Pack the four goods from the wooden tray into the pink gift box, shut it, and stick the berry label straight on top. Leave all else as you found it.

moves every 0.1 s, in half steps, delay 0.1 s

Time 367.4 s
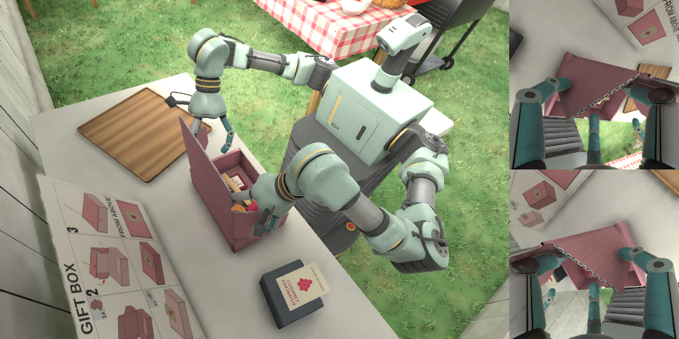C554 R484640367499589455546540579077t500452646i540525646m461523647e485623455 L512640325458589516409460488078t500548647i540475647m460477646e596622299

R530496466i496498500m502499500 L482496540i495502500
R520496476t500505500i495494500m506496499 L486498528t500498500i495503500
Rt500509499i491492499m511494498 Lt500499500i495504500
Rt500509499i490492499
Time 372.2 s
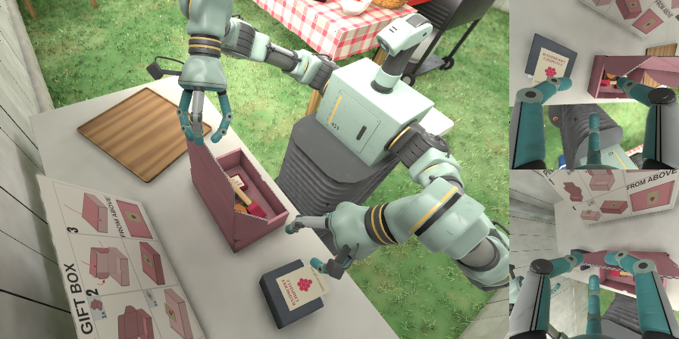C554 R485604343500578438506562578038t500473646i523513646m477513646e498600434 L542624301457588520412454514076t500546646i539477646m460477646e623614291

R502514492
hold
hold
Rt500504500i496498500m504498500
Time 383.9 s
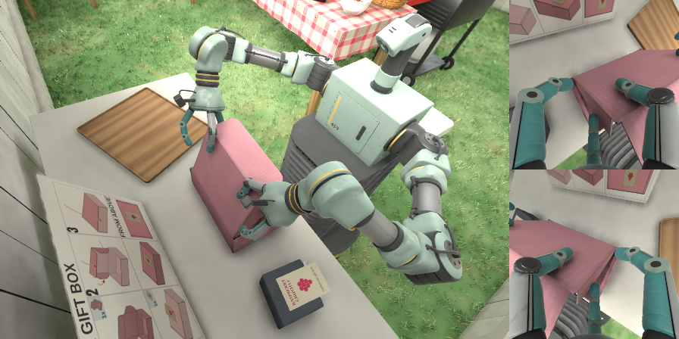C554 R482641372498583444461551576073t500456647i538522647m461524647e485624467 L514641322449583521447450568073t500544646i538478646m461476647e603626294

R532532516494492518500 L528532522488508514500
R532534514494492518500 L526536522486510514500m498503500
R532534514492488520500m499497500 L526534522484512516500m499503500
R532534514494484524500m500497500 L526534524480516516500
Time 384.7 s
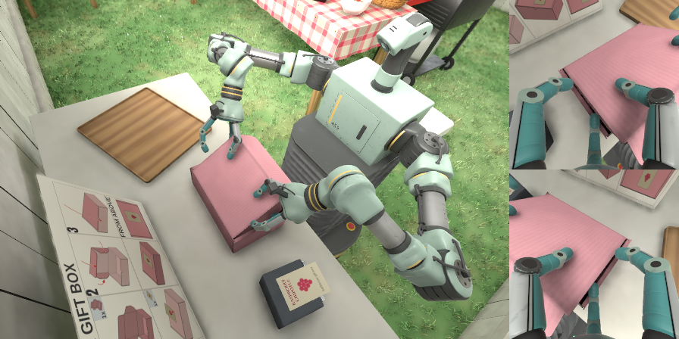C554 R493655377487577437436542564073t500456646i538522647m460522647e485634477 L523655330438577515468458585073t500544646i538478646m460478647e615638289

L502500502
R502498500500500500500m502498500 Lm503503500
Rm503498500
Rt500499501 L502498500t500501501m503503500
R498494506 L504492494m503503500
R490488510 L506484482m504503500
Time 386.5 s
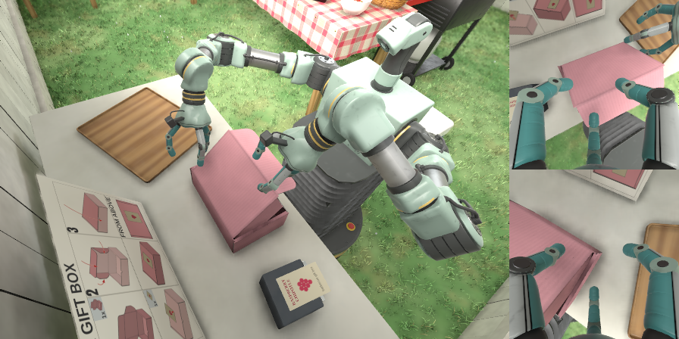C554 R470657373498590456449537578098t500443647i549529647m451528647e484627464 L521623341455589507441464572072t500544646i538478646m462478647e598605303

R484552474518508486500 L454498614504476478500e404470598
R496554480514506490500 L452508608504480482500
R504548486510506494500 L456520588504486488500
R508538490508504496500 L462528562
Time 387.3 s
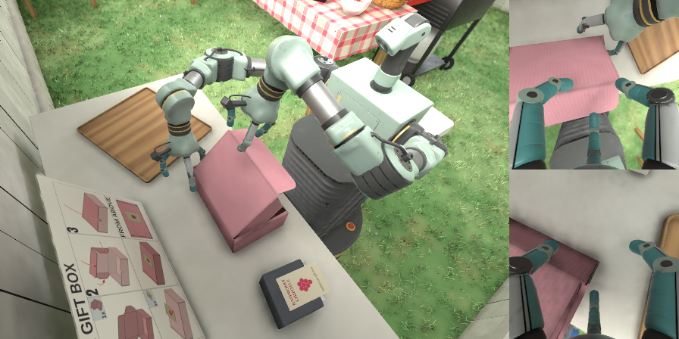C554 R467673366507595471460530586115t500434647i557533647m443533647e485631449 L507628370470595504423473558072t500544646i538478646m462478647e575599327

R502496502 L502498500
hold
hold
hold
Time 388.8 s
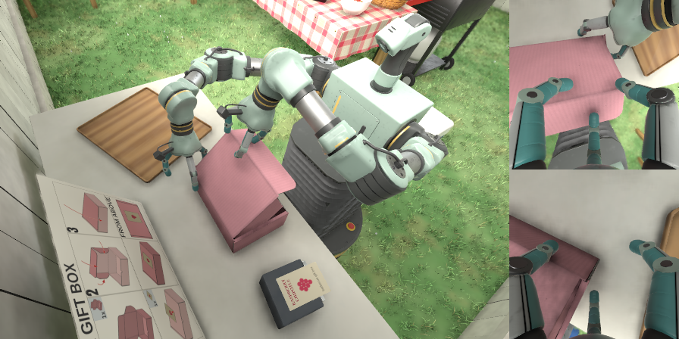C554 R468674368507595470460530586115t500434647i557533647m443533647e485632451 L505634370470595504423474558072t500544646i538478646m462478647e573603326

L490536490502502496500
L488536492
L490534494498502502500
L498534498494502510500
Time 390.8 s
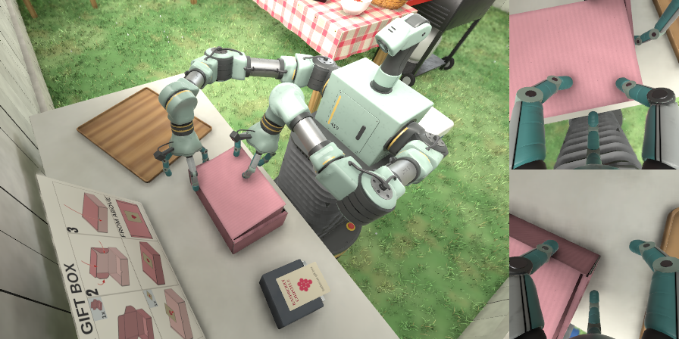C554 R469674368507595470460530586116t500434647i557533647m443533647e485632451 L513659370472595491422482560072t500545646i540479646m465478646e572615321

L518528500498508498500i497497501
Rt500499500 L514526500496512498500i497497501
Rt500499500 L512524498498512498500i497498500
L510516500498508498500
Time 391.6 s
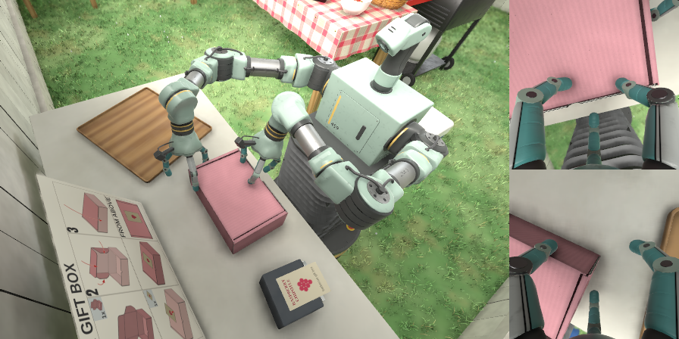C554 R469674368507595470460530586117t500432647i557533647m443533647e485632451 L517666371473596489426487566073t500544646i539477647m462478646e572618320

R500496500 L504496500
R490486502 L506480500i496500500
R478470504t500501500 L510458498e506486498
R474434512 L522436482500500506500i499501500
R480404518500498500500 L538428460498500510500i502501500
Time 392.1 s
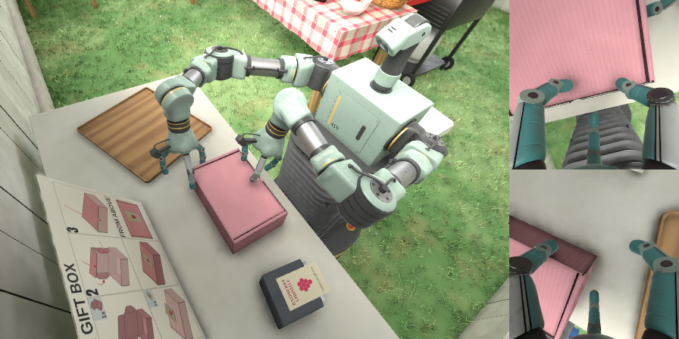C554 R466671368507595471460530586116t500433647i557533647m443533647e485630451 L518662370474596490426487566071t500544646i536477647m462478646e572616320

R492388524498494502500t500504501i495497501m505497501 L554434432498500516500
R506396526496488504500t500504500i498499500m502499500 L562446414496498518500
R512426522492474508500t500505500i496498500m503498500 L566460402496498520500
R512454516490460510500t500502500i497499500m503498500 L566468400494498520500i499501500m501500500
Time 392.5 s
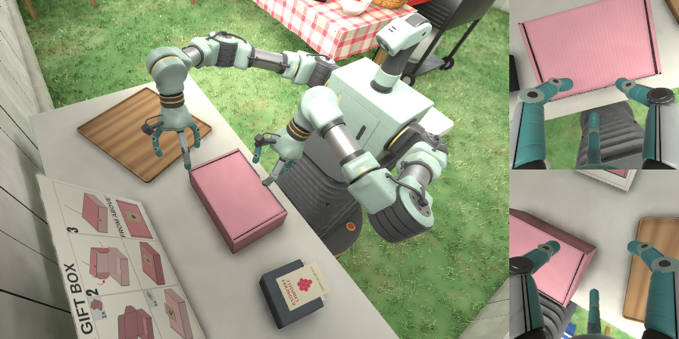C554 R464652373508595469455531584109t500437647i554531647m446532647e487619452 L527651358464593488428481566072t500544646i538478647m462478646e584610310

R512474512488452512500t500511500i485492500m515491500 L566478398496498520500t500496499i495504499m505503499
R514478512486450512500t500504500i497498500m503498500 L566484398496496518500t500497500i497502500m503502500e620530432
R518480512484450512500t500502499i497498499m503498499 L566492396496496518500t500495500i497502500m503502500e624542438
R518482512484450512500t500502499i498498499m502499499 L566498396494498518500t500494499i492505498m508505499
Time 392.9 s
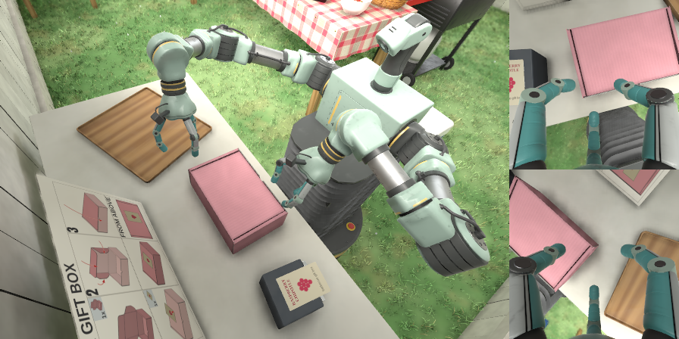C554 R466647375511593464430532564092t500444647i546527647m454527647e487616456 L539647339453587485429473566065t500541646i534480646m465480646e606612296

R520482512484450512500t500499500i496498499 L566506396494498518500t500498501i498501501m502501501
R520482512486450512500t500508500i485492498m515491498 L566510398494498518500t500496501i496502501m503502501
R520482514486450512500t500505500i495498500m504497500 L566512396496498516500t500497501i498501501m503502501
R520484514486450512500t500512500i496497500m504497500 L564514396496498516500t500495500i496502500
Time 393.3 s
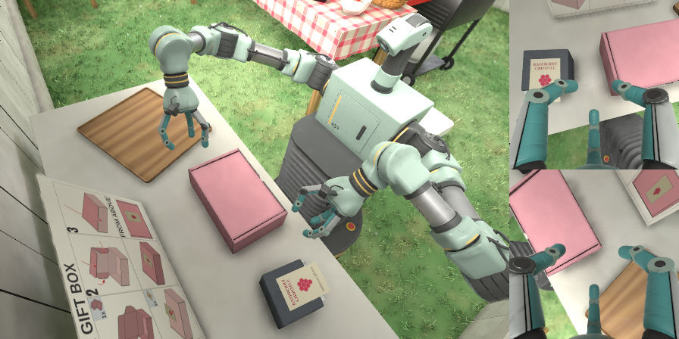C554 R470644377516590460412531535080t500447647i539523646m461523646e486617461 L550648319443580481432467566056t500537647i531482647m469482647e631621288

R520484512484450512500t500502500i498498500m503499500 L564514396496498516500t500494500i495503500m504503500
R518484512484450512500t500508499i487492498m513493498 L562518402496498516500t500495500i495503500m504503500
R516486512486456510500t500505500i497498500m504498500 L548528426496498514500t500495500m504502500
R514488510490466508500t500505500i499500501 L530538454t500493498i491505497m509505497
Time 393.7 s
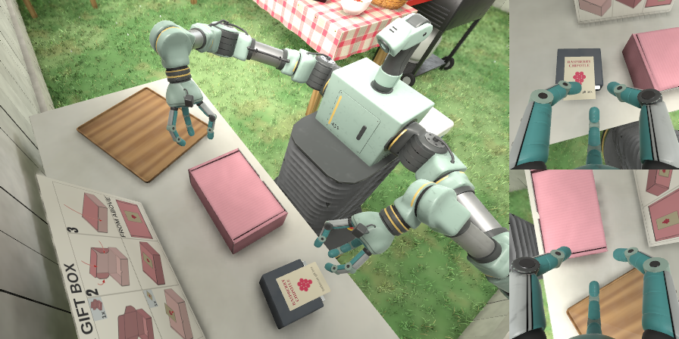C554 R473642379522588457403525502064t500455646i532518645m468519645e486617464 L561651300436574479435462566044t500530647i525485647m474485647e657632288

R508492506494480506500t500501500i503502501m497501501 L514532482t500498500i499500500m501500500
R504496504t500502501i502502501m498501501
Rt500502500
hold
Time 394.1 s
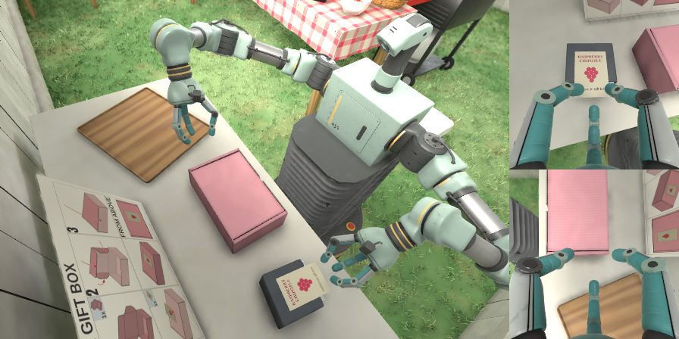C554 R474641379524587457403522489064t500458647i534520646m466520646e486617464 L564657296434572478436461566038t500527646i523486646m476486646e667636290

Rt500501500
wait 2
R500498504 L500496502
L498496504
hold
R502498504
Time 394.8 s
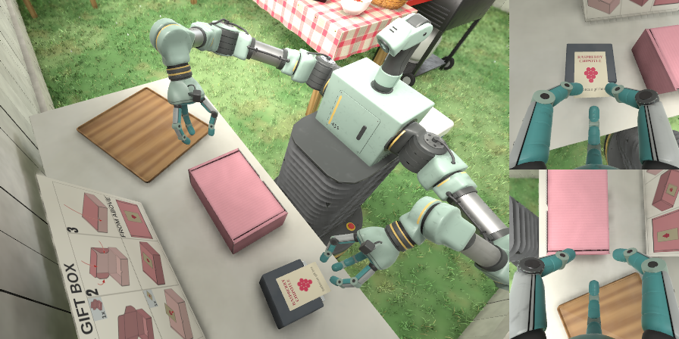C554 R474641380524587457403522489064t500460647i534520647m465520647e486617465 L564656296434572478436461566040t500528647i524486647m476486647e667636290

hold
hold
hold
L500510500
L498522498
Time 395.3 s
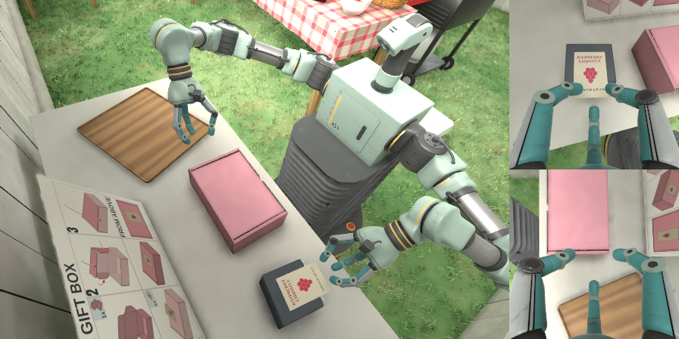C554 R474641380524587457403522489064t500460647i534520647m465520647e486617465 L564656296434572478436461566040t500528647i524486647m476486647e666636290

L494538496
L490546492
L484542492
L480530490
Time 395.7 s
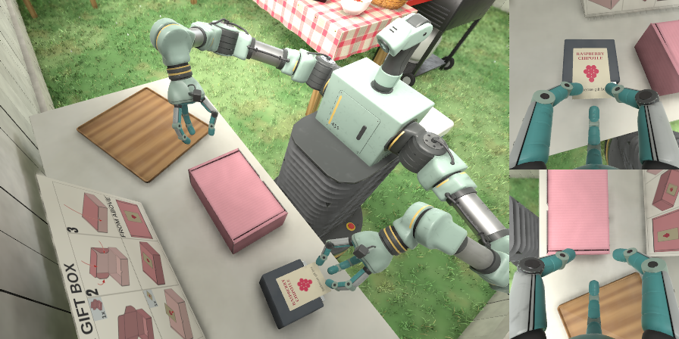C554 R474641380524587457403522489064t500460647i534520647m465520647e486617465 L562663295434572478436461566040t500528647i524486647m476486647e667638290

L480516492
L482508494
L488504498
hold
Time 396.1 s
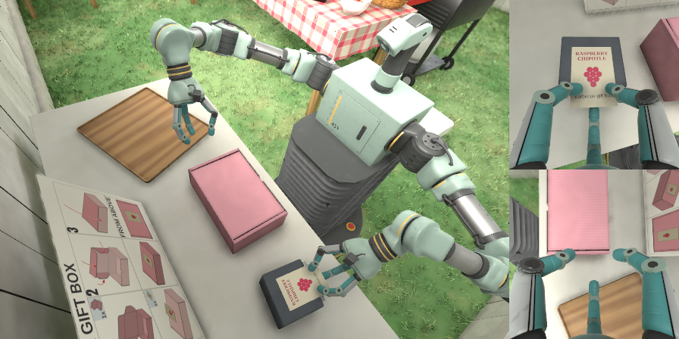C554 R474641380524587457403522489064t500460647i534520647m465520647e486617465 L559667293434572478436461566040t500528647i524486647m476486647e664640289

hold
Lt500496500i496502500m503502500
Lt500495500i496503500m504502500
Lt500495500i496503500m504502500
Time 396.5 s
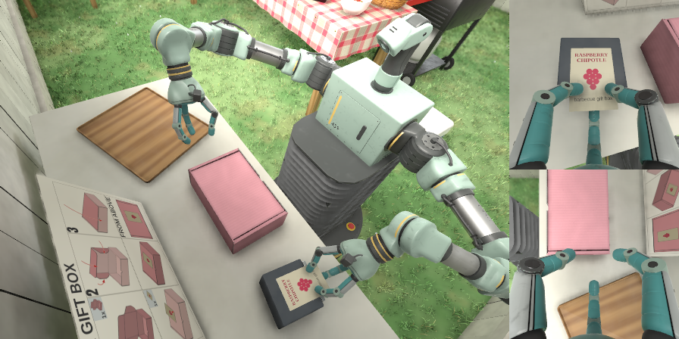C554 R475641380524587457403522489064t500460647i534520647m465520647e486617465 L558668293434572478436461566035t500525647i522487647m477487647e663640289

Lt500495500i496503500m504502500
Lt500495500i496503500m504503500
Lt500495500i495503500m504503500
Lt500495500i495503500m504503500
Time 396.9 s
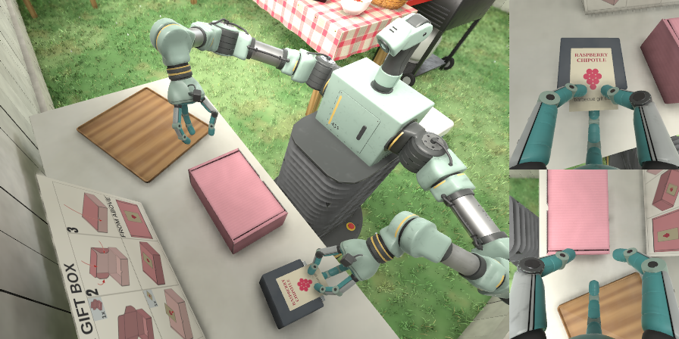C554 R474641380524587457403522489064t500460647i534520647m465520647e486617465 L558668293434572478436461566025t500520647i518490647m481489647e663640289

Lt500495500i495502500m504502500
Lt500495500i495502500m505502500
Lt500495500i494503500m505502500
Lt500495500i493503499m501500500
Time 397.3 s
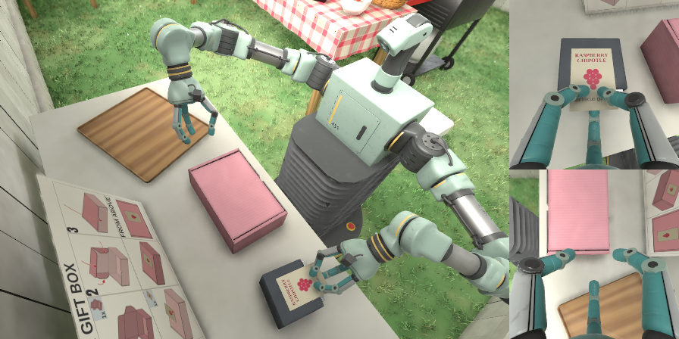C554 R475641380524587457403522489064t500460647i534520647m465520647e486617465 L558668293434572478436461566016t500514647i515493648m485491647e663640289

Lt500495500i492503499
Lt500495500i491503498
L500500502t500495500i496500498
Lt500499499i494502497m505502498
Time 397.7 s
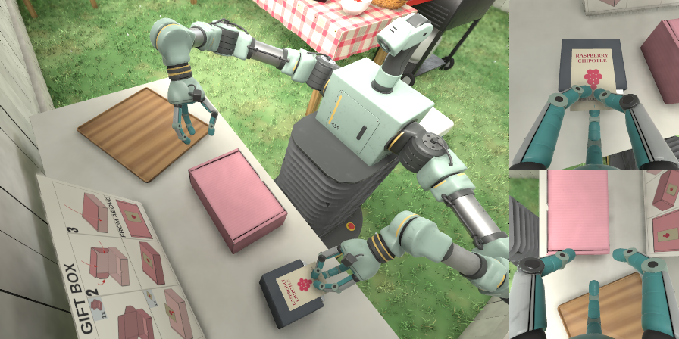C554 R475641380524587457403522489064t500460647i534520647m465520647e486617465 L558667293434572478436461566011t500508647i513494649m484491648e663640289

Lt500496497i490504494m509505495
Li491504496m510506495
hold
Lt500496498
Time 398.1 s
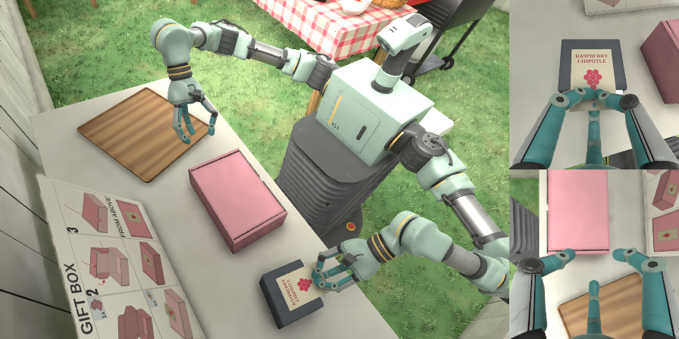C554 R474641380524587457403522489064t500460647i534520647m465520647e486617465 L558667293434571478436461566005t500507646i508497646m486492646e663640289

hold
hold
R502500498t500503499i497498499m503498499 L498488502
R506502494t500507499i492495498m508495498 L494470500
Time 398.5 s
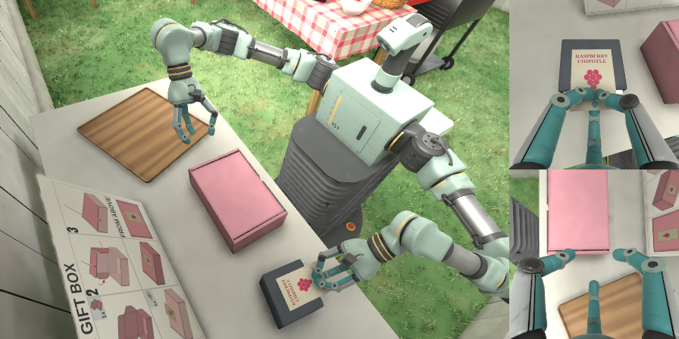C554 R474641380524587457403522489064t500460647i534520647m465520647e486617465 L558667293434571478436461566005t500507646i508497646m487493646e663640289

R510506488t500503499i497498499m504498499 L490440496
R512508486t500508499i490494498m510494498 L484416496t500498499i496502498m502501500
R512508484t500501500i499499500m501500500 L478398500i497501498m500500501
R512508484t500507499i492495498m508496498 L470394510
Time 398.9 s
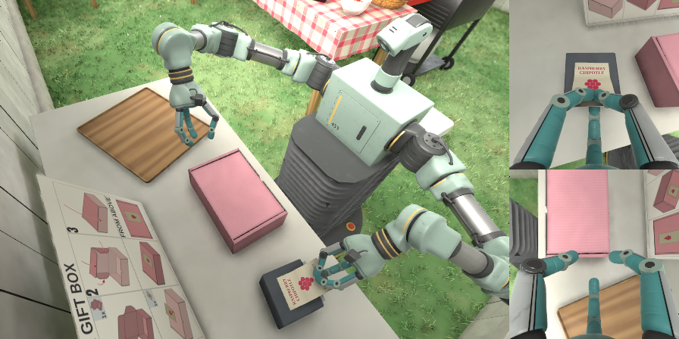C554 R476642377524587457403522489046t500468645i526515645m474515645e486618463 L555654292434572478436461566001t500507646i507496646m491495645e658636287

R514510484t500499501i501500501m499501501 L454410538500496500500
R512510484t500505499i494496499m507496499 L438436564500494500500m501500499e398446496
R512510484t500500501i503502502m497501502 L426464588500492500500
R512508486t500503500i496498500m503498500 L424480596498490502500
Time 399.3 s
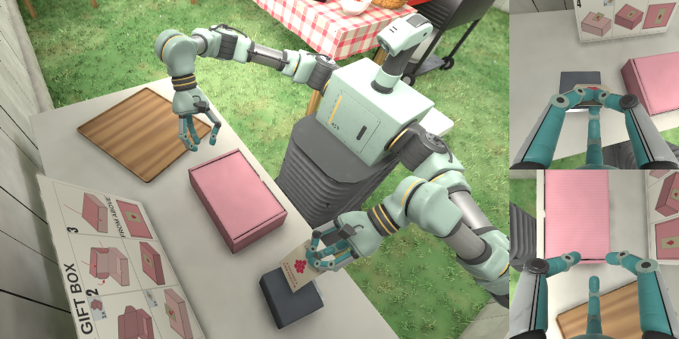C554 R478644374524587457403522489040t500470645i524513645m477514645e486619462 L547642299435572477434461564001t500507646i507496646m490495645e646629286

R514508486t500500502i502501502m498501502 L426488600498490502500
R514508484t500503500i495497499m505497499 L428490600500492500500
R512508482t500511497i487492495m514492495 L428490600500492500500
R512508484t500502500i500500501m500500501 L426492598500492500500
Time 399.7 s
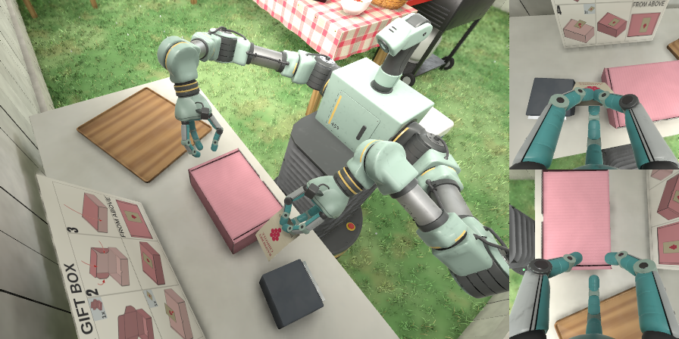C554 R480646371524587457403522489037t500472646i522513646m478513646e486620459 L533640317436572473431461561001t500507646i507496646m490494645e624620289

R512508484t500505499i496498499m504498499 L426492598500492502500
R514508484t500499502i504503503m496503503 L428494598500492500500
R514508482500498500500t500501500i498499500m502499500 L432502596500492500500
R514508482t500506498i491495497m509495497 L436512592500494500500
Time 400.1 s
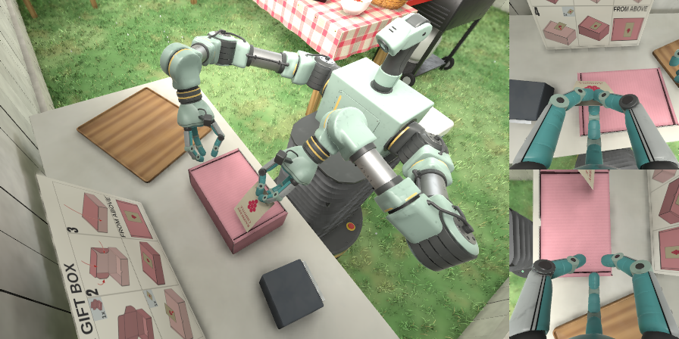C554 R482648367524587457403522489028t500477646i519511645m482511645e486621457 L519639335438572469427461557001t500507646i507496646m490494645e601612299

R514510484t500501500i499499500m501499500 L444528582500496502500e418490560
R514508484t500507498i493496497m507496497 L456540572e436492552
R514508482t500499502i503502503m497502503 L476546558e454500538
R514506482t500501500i498499500m502499500 L496548544e468508524
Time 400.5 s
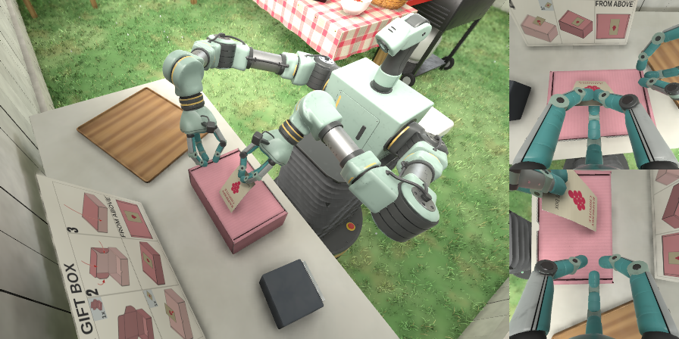C554 R484650364525587457403522489017t500482645i514508644m487508644e486622454 L508645350438572468426461555001t500507646i507496646m490494645e585608310

R516508482t500508497i489494495m511494495 L512548530e482512510
R514508482t500503501i499500501m501500501 L522546520e492510502
R512508484m498501502 L524538514e496510498
R510506488t500498501i502501502m498501502 L520530510
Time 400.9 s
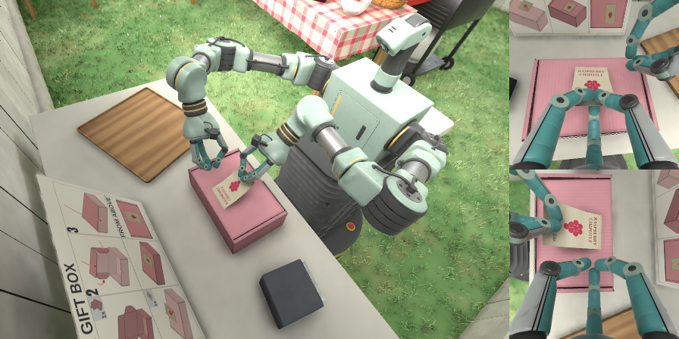C554 R486652361525587457403522489008t500486645i509506644m491506644e486623452 L510654356438571468426461555001t500507646i507496646m490494645e581609314

R508502492t500506497i492495496m508495496 L512516506
Rt500500501i502501501m498501501
hold
hold
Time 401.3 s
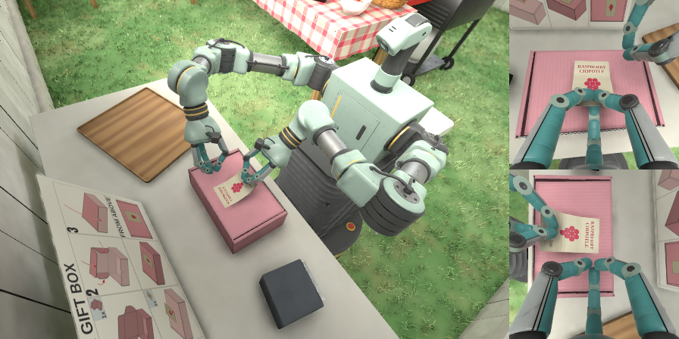C554 R487653359525587457403522489007t500487645i509505644m491505644e486624450 L512657357438572468426461555001t500507646i507496646m490494645e581610314

hold
hold
hold
L504498500
